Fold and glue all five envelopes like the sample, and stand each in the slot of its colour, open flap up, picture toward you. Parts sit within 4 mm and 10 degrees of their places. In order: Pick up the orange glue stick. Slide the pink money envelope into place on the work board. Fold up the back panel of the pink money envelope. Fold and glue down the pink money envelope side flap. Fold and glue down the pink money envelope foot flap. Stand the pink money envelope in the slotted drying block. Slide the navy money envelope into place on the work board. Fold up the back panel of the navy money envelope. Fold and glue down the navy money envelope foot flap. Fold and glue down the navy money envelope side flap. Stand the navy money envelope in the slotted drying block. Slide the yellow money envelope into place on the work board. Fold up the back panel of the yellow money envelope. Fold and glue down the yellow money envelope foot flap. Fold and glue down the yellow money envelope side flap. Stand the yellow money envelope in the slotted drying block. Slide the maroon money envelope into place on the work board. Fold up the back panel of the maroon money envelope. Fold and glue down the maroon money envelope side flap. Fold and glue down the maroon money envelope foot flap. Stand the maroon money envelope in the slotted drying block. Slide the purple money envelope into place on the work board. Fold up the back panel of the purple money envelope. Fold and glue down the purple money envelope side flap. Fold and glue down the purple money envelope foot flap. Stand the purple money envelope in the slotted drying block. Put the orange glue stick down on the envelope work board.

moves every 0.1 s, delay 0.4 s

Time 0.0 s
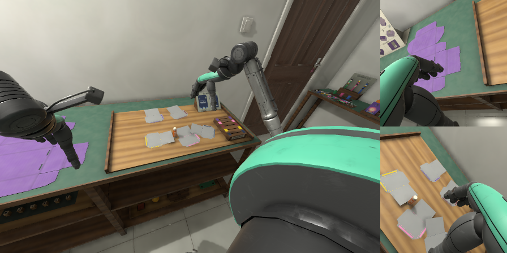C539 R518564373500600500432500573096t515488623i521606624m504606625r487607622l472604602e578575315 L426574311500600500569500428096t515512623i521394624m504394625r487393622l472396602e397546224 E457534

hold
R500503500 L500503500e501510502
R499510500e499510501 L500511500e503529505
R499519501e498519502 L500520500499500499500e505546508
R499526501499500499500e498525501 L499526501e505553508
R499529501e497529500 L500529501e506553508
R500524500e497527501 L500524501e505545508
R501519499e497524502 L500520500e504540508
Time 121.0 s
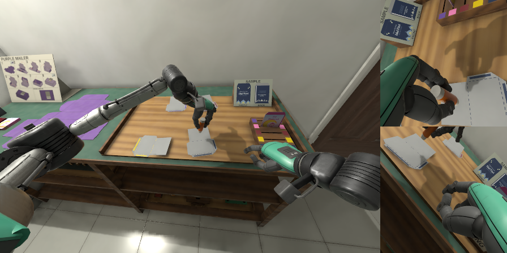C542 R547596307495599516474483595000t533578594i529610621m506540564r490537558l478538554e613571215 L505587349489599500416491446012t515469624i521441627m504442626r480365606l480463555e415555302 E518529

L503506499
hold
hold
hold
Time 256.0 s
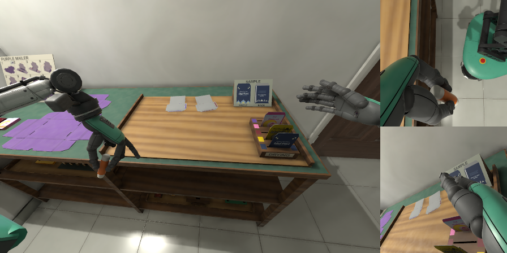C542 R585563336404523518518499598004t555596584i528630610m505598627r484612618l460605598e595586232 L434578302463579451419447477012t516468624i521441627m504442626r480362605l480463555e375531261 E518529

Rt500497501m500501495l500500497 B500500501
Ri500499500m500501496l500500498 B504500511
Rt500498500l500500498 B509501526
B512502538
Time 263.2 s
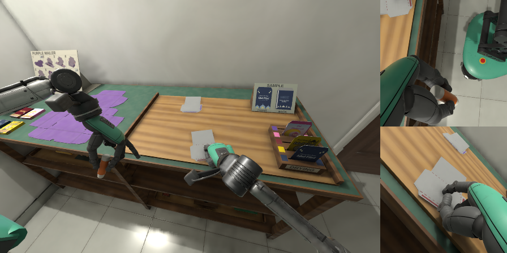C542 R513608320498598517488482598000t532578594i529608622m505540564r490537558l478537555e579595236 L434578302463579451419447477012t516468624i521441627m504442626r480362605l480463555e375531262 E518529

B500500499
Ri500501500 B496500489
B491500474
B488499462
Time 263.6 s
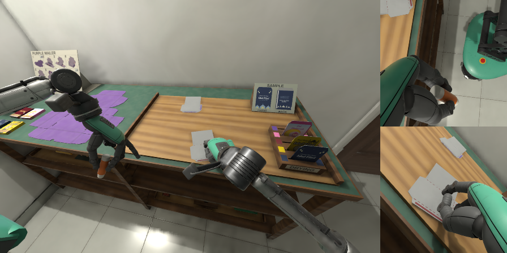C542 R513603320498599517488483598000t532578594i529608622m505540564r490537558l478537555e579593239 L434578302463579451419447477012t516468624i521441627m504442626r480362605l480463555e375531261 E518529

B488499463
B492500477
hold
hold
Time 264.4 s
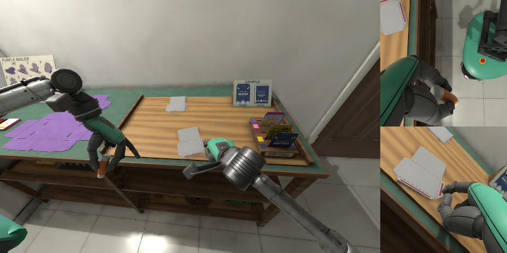C542 R513603320498598517488483598000t532578594i529610621m505540564r490537558l478537555e579593239 L434578303463579451419447477012t516468624i521441627m504442626r480362605l480463555e375531262 E518529

hold
R498499501 L501500502501501500500
R491496505500497500500 L506503514504506501500
R483494510500495500500 L511507526508511502500
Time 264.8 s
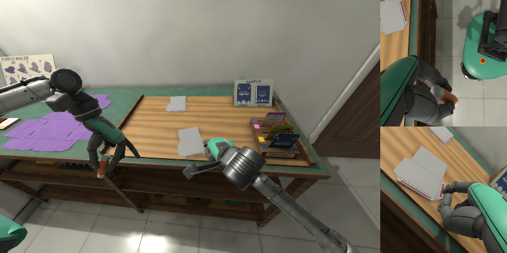C542 R513603320498599517488483598000t532578594i529610621m505540564r490537558l478537555e579593239 L434578302463579451419447477012t516468624i521441627m504442626r480362605l480463555e375531262 E518529

R476500515500493500500 L513509533511514502500
R474508516500492500500 L513509533511515502500
R483514509 L513509532511515503500
R494516502 L513509532512515503500
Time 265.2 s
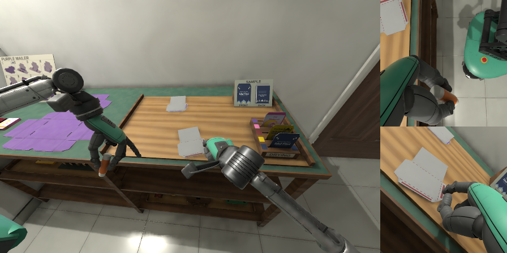C542 R511602321497599517486483598000t532578594i529610621m505540564r490537558l478537555e578593240 L434578305461580454418447478012t516468624i521441627m504442626r480362605l480463555e376532264 E518529

R500514499501500500500 L514508532512515502500
R501511500 L513508533511515502500
R500507500 L512509533511515502500
L512510532512515502500
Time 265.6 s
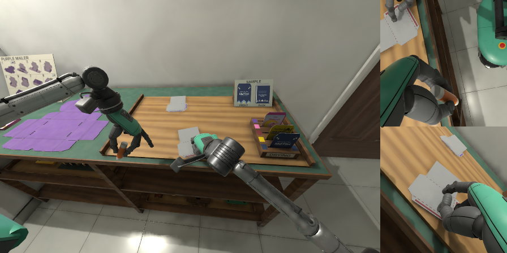C542 R502605326496599516477483596000t532578594i529610621m505540564r490537558l478537555e572592245 L439582320450583476416446487012t516468624i521441627m504442626r480362605l480463555e382538276 E518529

L512510532512515503500
Ri500499500 L512510533511515503500e512504513
L512510533511515502500
L511510530511514502500
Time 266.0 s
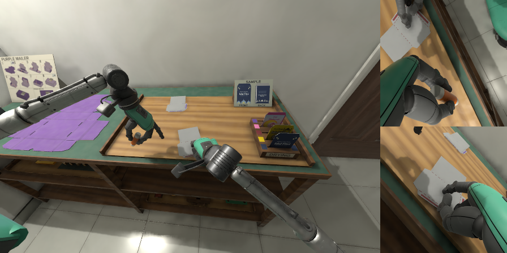C542 R502609326496598517477482596000t532578594i529611621m505540564r490537558l478537555e572593243 L444586335445583501417445497012t516468624i521441627m504442626r480362605l480463555e388542284 E518529

Ri500498501 L508513519507509501500
L504515506
L502513500
L503508500
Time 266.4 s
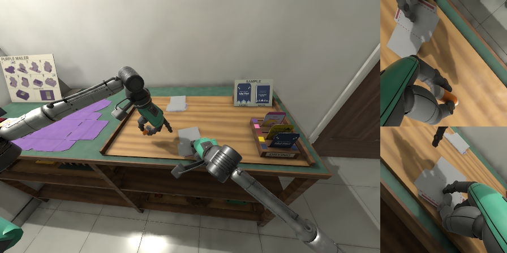C542 R502609326496598518477482596000t532578594i529611621m505540564r490537558l478537555e572593243 L449590350445579526419442506012t516468624i521441627m504442626r480362605l480463555e393545290 E518529

L507504501501500500500
L511501502
Ri500498501 L515499505
L516499507
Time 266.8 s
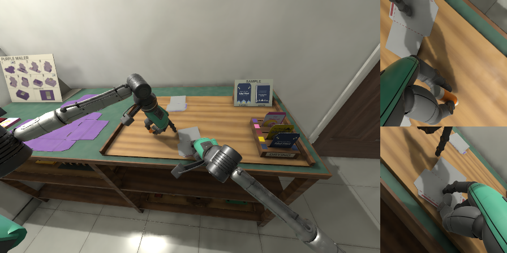C542 R502609326496598518477482596000t532578594i529610621m505540564r490537558l478537555e572593243 L452596355446577535420440508012t516468624i521441627m504442626r480362605l480463555e395547291 E518529

Ri501497501 L510500505
L504499502
Lr499502501
Lr499503503
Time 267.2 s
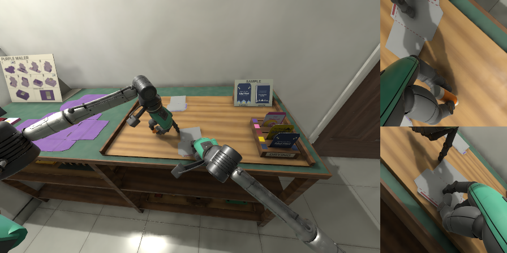C542 R502609326496598518477482596000t532578594i528611621m505540564r490537558l478537555e572593243 L456597356446576536420440508012t516468624i521441627m504442626r480363606l480463555e399548294 E518529

R500500499 L499499500r499504503
R500492500 L493496500
R502483499 L490492500500499499500
R513477493i500499500e512493502 L503491499499494495500
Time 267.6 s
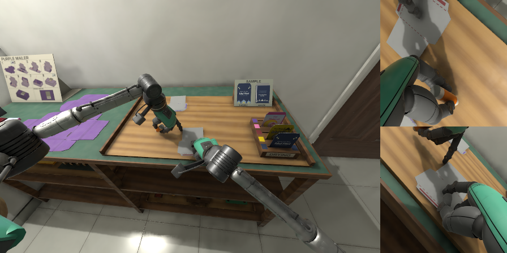C542 R502609326496598518477482596000t532578594i529610621m505540564r490537558l478537555e572593243 L459597358446576536420440508012t516468624i521441627m504442626r480364606l480463555e401549296 E518529

R527478486500499500500i500501499 L519492496498489490500
R539485481i499502499 L528493495498486488500
R544492477499498500500 L529493494498485488500
R545494476 L528493494498485488500
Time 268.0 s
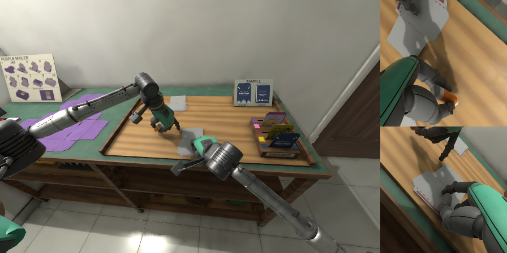C542 R502606326496598517477482596000t532578594i529608622m505540564r490537558l478537555e572593244 L457595358447577535420441507012t516468624i521441627m504442626r479368610l480463555e399548294 E518529

R545494476 L528493495498485487500
R545495476499499500500 L527494495498485488500
R542496478 L527494495498486488500
R527497486500499500500 L528494494498486488500e504501502
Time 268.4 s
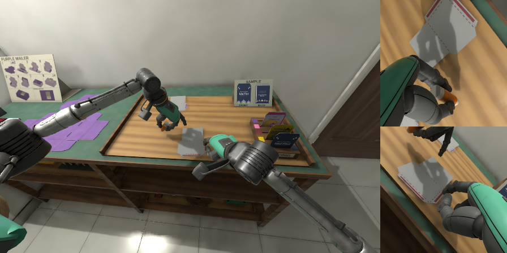C542 R517599319496598517476482595000t532578594i529609621m505540564r490537558l478537555e585591237 L466592356454585524411454493012t516468624i521441627m504442626r479368609l480463555e402549296 E518529

L527494495498485487500
L527494495498485487500
L527495494498486488500
R500500500 L527494494498486488500
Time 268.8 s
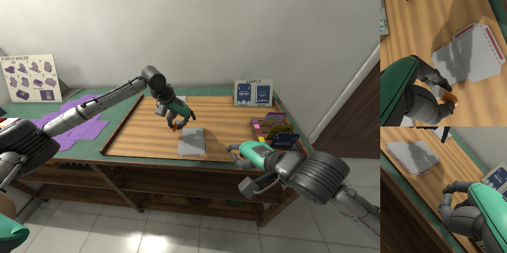C542 R535597309495598517474482595000t532578594i528610621m505540564r490537558l478537555e600586222 L479590353466593512408470475012t516468624i521441627m504442626r479368609l480463555e405551298 E518529

L527494494498485487500
L527494494498485487500
L526497494499486488500
L523508494499488490500
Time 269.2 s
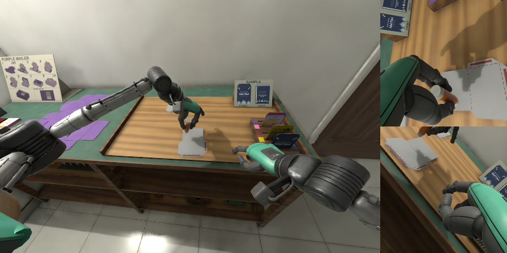C542 R538597308495598517473482595000t532578594i528610621m505540564r490537558l478537555e602585219 L491588351482598504412485456012t516468624i521441627m504442626r479368609l480463555e407553299 E518529

L518517495499490492500
L510515497499494495500
hold
hold
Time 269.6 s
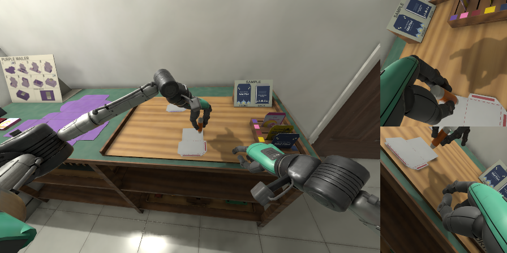C542 R538597308496598517474482595000t532578594i528610621m505540564r490537558l478537555e602585219 L503586348500600499422499438012t516468624i521441627m504442626r479368609l480463555e409556299 E518529

hold
L499501500500493500500
L498504499500485500500
L497505498500481500500e501501500
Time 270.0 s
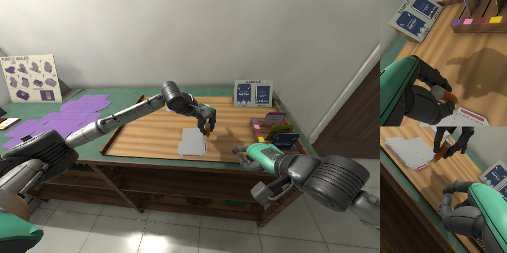C542 R538597308496598517474482595000t532578594i528610621m505540564r490537558l478537555e602585219 L509591347508600498428505430012t516468624i521441627m504442626r479368609l480463555e410560298 E518529

L497505499500481500500
L497504499500482500500
L497505498500482500500
L497505499500481501500
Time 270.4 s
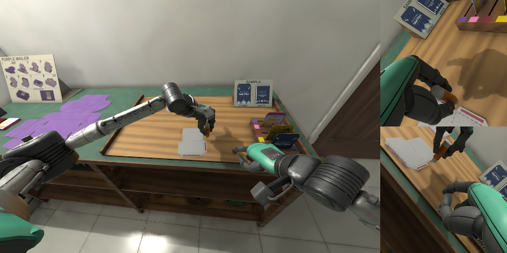C542 R538597308495598517474482595000t532578594i528610621m505540564r490537558l478537555e602585219 L508592347508600499436505423012t516468624i521441627m504442626r479368609l480463555e410560298 E518529

L498506499500483501500
L499509499500489500500
L499511499
L499507500
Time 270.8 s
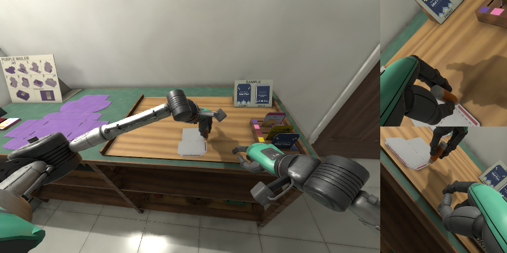C542 R538597308495598517474482595000t532578594i528610621m505540564r490537558l478537555e602585219 L507594347509600501459505409012t516468624i521441627m504442626r479368609l480463555e412562298 E518529

hold
hold
hold
L500502498499502501500
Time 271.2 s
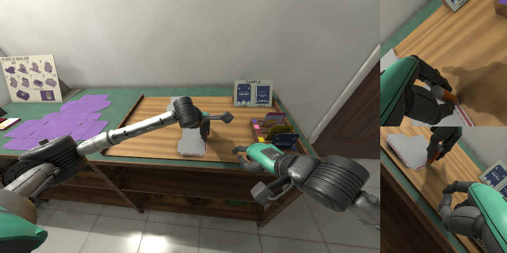C542 R538597308495598517474482595000t532578594i528610621m505540564r490537558l478537555e602585219 L506598346509600503475505403012t516468624i521441627m504442626r479368609l480463555e414564298 E518529

L500502496499503501500
L500502495499504500500
L499502494500504500500
L499502494500504500500
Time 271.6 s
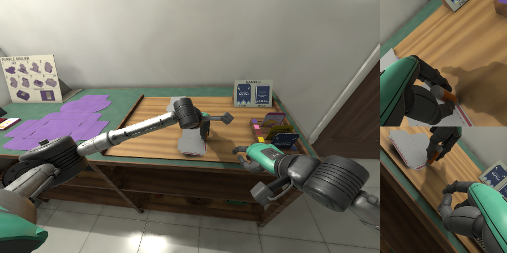C542 R538597308495598517474482595000t532578594i528610621m505540564r490537558l478537555e602585219 L506598347508600503475505403012t516468624i521441627m504442626r479368609l480463555e414564298 E518529

L499502495500504500500
L500502495499504500500
L500502494499504500500
L499502494499504501500
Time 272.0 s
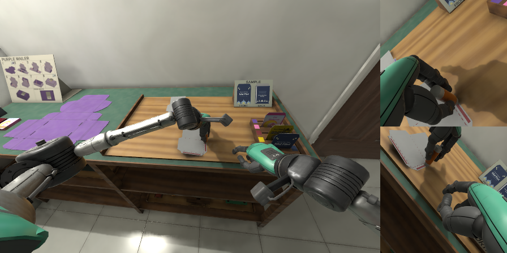C542 R538597308495598517474482595000t532578594i528610621m505540564r490537558l478537555e602585219 L506598345508600502471505405012t516468624i521441627m504442626r479368609l480463555e413564298 E518529

L499502494500504501500
L500502495500504500500
L500502495500504500500
L499502494499504500500
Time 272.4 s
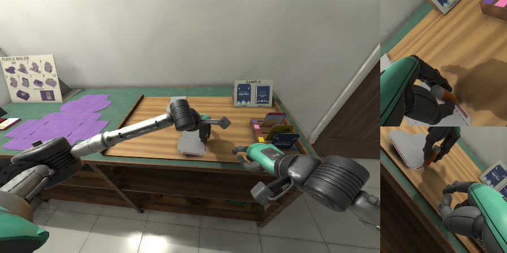C542 R538597308495598517474482595000t532578594i528610621m505540564r490537558l478537555e602585219 L506598343509600502466504406012t516468624i521441627m504442626r479368609l480463555e412564297 E518529

L499502494499504500500
L499502495499504500500
L500502494500505500500
L500502494500505500500
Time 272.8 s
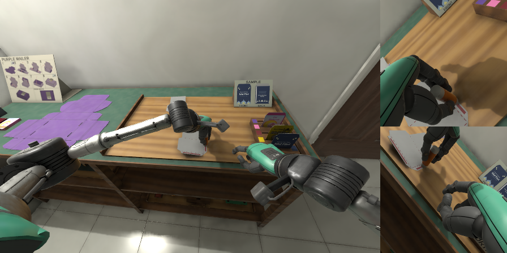C542 R538597308495598517474482595000t532578594i528610621m505540564r490537558l478537555e602585219 L506598341508600502461505408012t516468624i521441627m504442626r479368609l480463555e410564297 E518529

L499502494500504501500
L499502495499504501500
L500502495499504500500e496496500
L500502495499504500500
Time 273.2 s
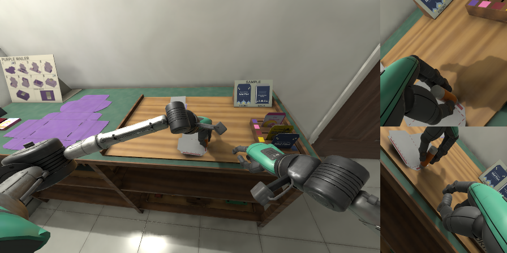C542 R538597308495598517474482595000t532578594i528610621m505540564r490537558l478537555e602585219 L506598339509600501455505411012t516468624i521441627m504442626r479368609l480463555e409563296 E518529

L499502494500504500500
L499502494500504500500
L499501495500504500500
L500496496
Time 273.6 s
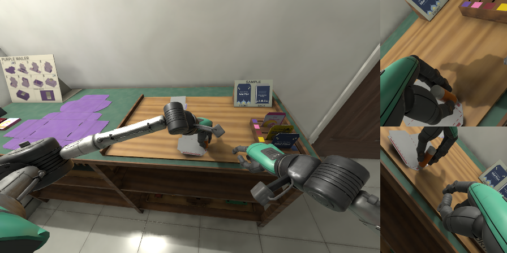C542 R538597308496598517474482595000t532578594i528610621m505540564r490537558l478537555e602585219 L506598337508600500451504413012t516468624i521441627m504442626r479368609l480463555e407562295 E518529

L500492498499502500500
L498491498500507500500
L496495496500513500500
L495498495500515500500
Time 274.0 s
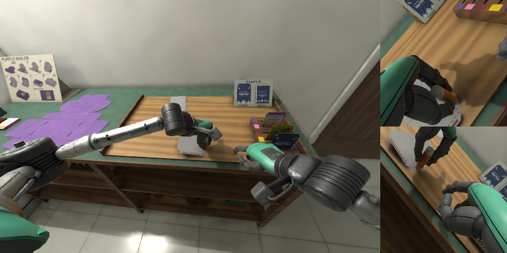C542 R538597308495598517474482595000t532578594i528610621m505540564r490537558l478537555e602585219 L506598335508600500447505416012t516468624i521441627m504442626r479368609l480463555e406561295 E518529

L495499495500516500500
L494499495500516500500
L494498495500516500500
L495498496500516500500
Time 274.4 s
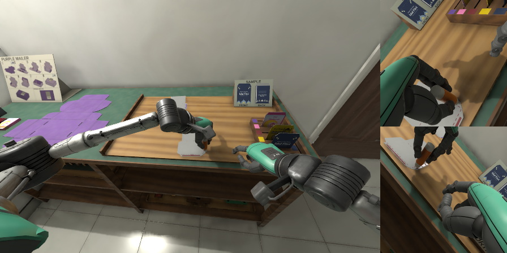C542 R538597308495598517474482595000t532578594i528610621m505540564r490537558l478537555e602585219 L505595333508600499436504423012t516468624i521441627m504442626r479368609l480463555e404560294 E518529

L495499496500516499500
L495499496499516499500
L495499495499515500500
L497499497500509500500
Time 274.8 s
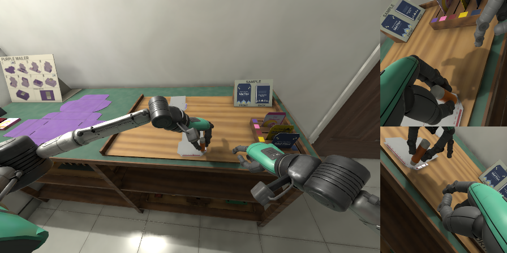C542 R538597308495598517474482595000t532578594i528610621m505540564r490537558l478537555e602585219 L503595331507600497420504440012t516468624i521441627m504442626r479368609l480463555e400557292 E518529

hold
hold
L500505498500500501500
L500510497
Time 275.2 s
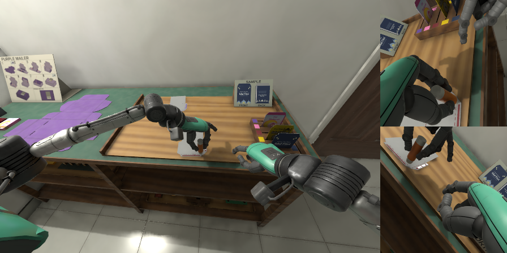C542 R538597308495598517474482595000t532578594i528610621m505540564r490537558l478537555e602585219 L501594329507600495409504459012t516468624i521441627m504442626r479368609l480463555e398556291 E518529

L500511498
L499507499
L498503500500502500500
L496503500500504500500
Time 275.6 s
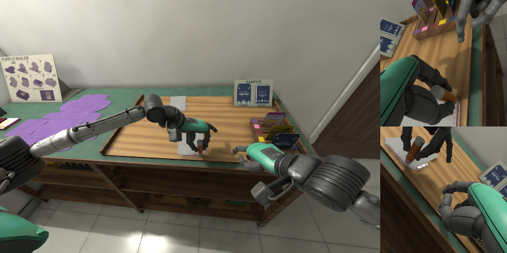C542 R538597308496598517474482595000t532578594i528610621m505540564r490537558l478537555e602585219 L501596329506600495408504460012t516468624i521441627m504442626r479368609l480463555e398556291 E518529

L495503500499504500500
L494502500499504500500
L494502501500504501500
L494503501500504501500
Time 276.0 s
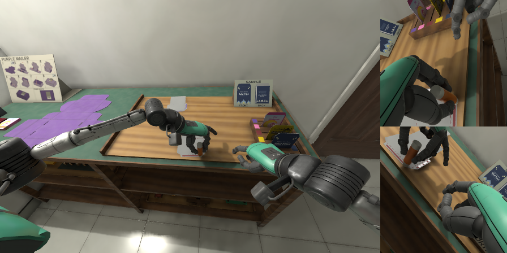C542 R538597308495598517474482595000t532578594i528610621m505540564r490537558l478537555e602585219 L500598329506600495408504462012t516468624i521441627m504442626r479368609l480463555e397556290 E518529

L494503500500505500500
L494502500500505500500
L494502500499504501500
L494503501499504501500
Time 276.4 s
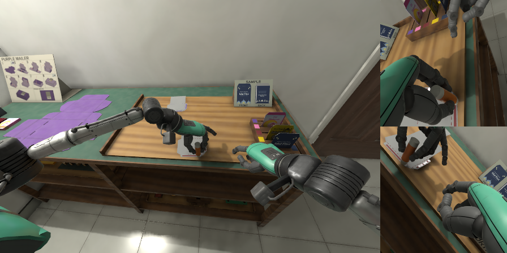C542 R538597308495598517474482595000t532578594i528610621m505540564r490537558l478537555e602585219 L498598329506600495405504468012t516468624i521441627m504442626r479368609l480463555e396556290 E518529

L494503501500505500500
L494502500500505500500
L494503500500504500500
L494503500500504501500
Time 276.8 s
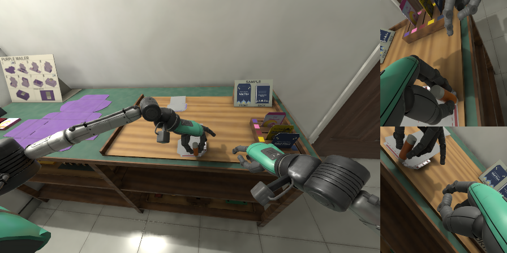C542 R538597308495598517474482595000t532578594i528610621m505540564r490537558l478537555e602585219 L496598328505600494404504474012t516468624i521441627m504442626r479368609l480463555e396555289 E518529

L494503500500504501500
L494503501499505501500
L494503501499505500500
L494503500500504500500
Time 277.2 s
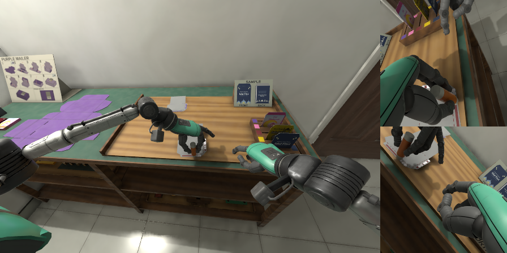C542 R538597308495598517474482595000t532578594i528610621m505540564r490537558l478537555e602585219 L494598329506600494402504480012t516468624i521441627m504442626r479368609l480463555e395555288 E518529

L493503500500504501500
L493503500500505501500
L494502500499505500500e499496500
L494503501499504500500
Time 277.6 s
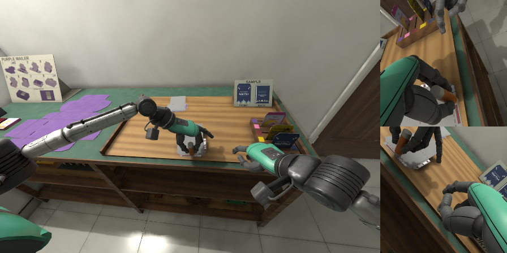C542 R538597308495598517474482595000t532578594i528610621m505540564r490537558l478537555e602585219 L492598329505600494401504487012t516468624i521441627m504442626r479368609l480463555e395555288 E518529

L494503501500504501500
L494503500500505501500
L494503500500505500500
L494502500500504500500
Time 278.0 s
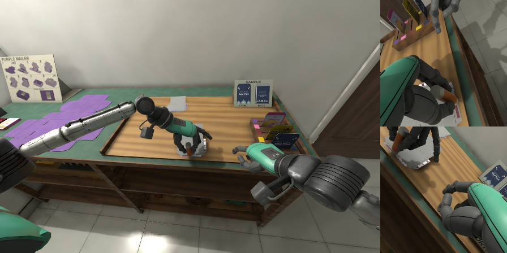C542 R538597308495598517474482595000t532578594i528610621m505540564r490537558l478537555e602585219 L490598329505600493400504494012t516468624i521441627m504442626r479368609l480463555e394554288 E518529

L494503501500504501500
L494503501500505501500
L494502500499505500500
L494503500499504500500
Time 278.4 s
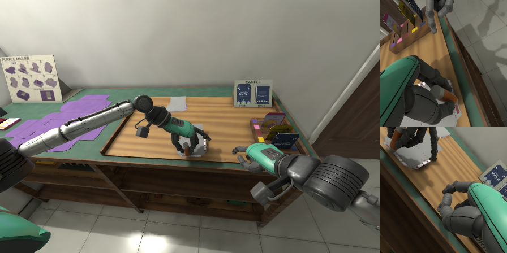C542 R538597308495598517474482595000t532578594i528610621m505540564r490537558l478537555e602585219 L488598329504600493400504500012t516468624i521441627m504442626r479368609l480463555e394554288 E518529

L494503500500504500500
L494502500500505501500
L494503500500505501500
L495501500500504500500
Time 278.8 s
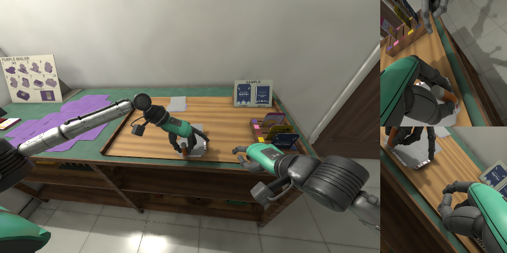C542 R538597308495598517474482595000t532578594i528610621m505540564r490537558l478537555e602585219 L486598329504600493400504507012t516468624i521441627m504442626r479368609l480463555e394554288 E518529

L496494501
L497486501500501502500
L496482499501501507500
R499500503499499501500 L493485497503500513500
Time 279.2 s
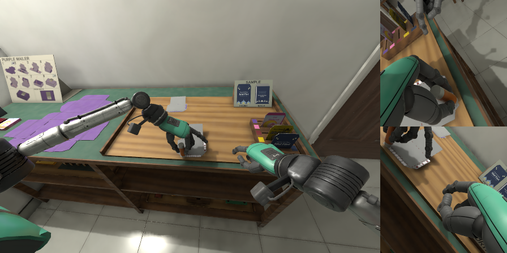C542 R538597308495598517474482595000t532578594i528610621m505540564r490537558l478537555e602585219 L484598329503600493401504513012t516468624i521441627m504442626r479368609l480463555e394554288 E518529

R492500521498494503500 L491488497504500516500
R484500541497489505500 L490489498504500517500
R479501551496486506500 L489492498503500517500
R478501553495485506500 L490495498503500517500
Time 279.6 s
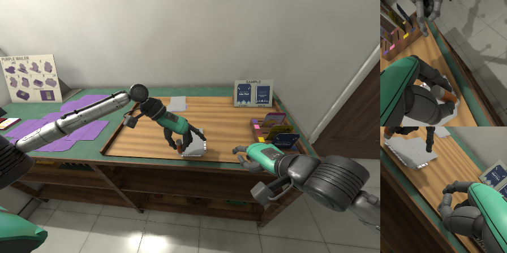C542 R538597308495598517473482595000t532578594i528610621m505540564r490537558l478537555e602585219 L482593329496600494401497515012t516468624i521441627m504442626r479368609l480463555e394552289 E518529

R478500553496486506500 L490497497504500517500
R478500552497486507500 L490499496504500517500
R479505552497486507500 L490501497504500517500
R480510551496486506500 L490501498504500516500
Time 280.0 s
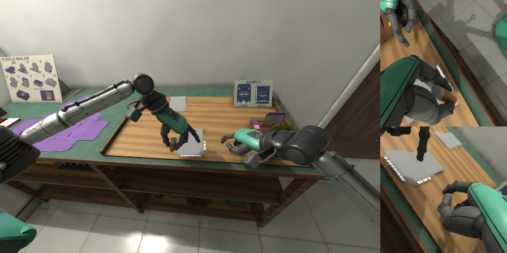C542 R531598324486599510460486590000t532578594i528610621m505540564r490537558l478537555e596585232 L476589328472596499405472514012t516468624i521441627m504442626r479368609l480463555e397550292 E518529

R482513546497488505500 L491501498503500514500
R484514540498490505500 L492501497503500513500
R488513531499493504500 L493501497502500511500
R493508517500496502500 L496500498501500506500
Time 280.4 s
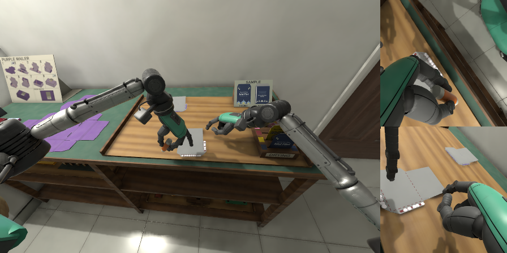C542 R521599346476597499443487581000t532578594i528610621m505540564r490537558l478537555e584580252 L471589327449586504415449511012t516468624i521441627m504442626r479368609l480463555e401549296 E518529

hold
hold
hold
R501506499 L508510496508501499500
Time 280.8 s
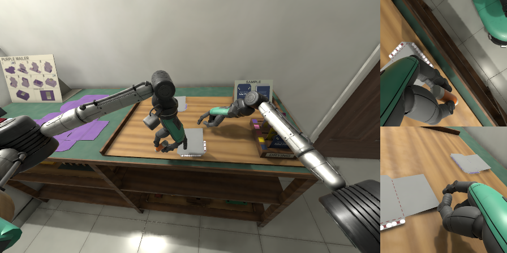C542 R514605360470595491433486573000t532578594i528610621m505540564r490537558l478537555e567570267 L467589326435576507425435509012t516468624i521441627m504442626r479368609l480463555e405549298 E518529

R501512498 L514519492515501498500e498503498
R501512496 L512520493511500498500
R500508495 L506515497
R500505494 L502509499
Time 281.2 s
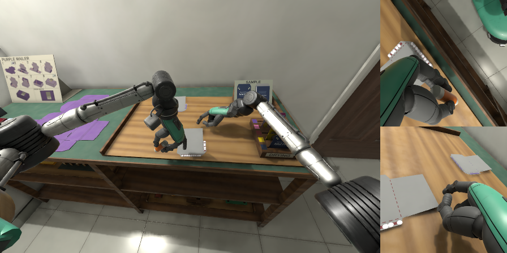C542 R514605361470595491432485572000t532578594i528610621m505540564r490537558l478537555e566569268 L467589326435575508425434508012t516468624i521441627m504442626r479368609l480463555e405549299 E518529

R499502493
R499499494 Lr500496497
R500495495 Lr501496497
R500491494i501499501 L499504501499500503500
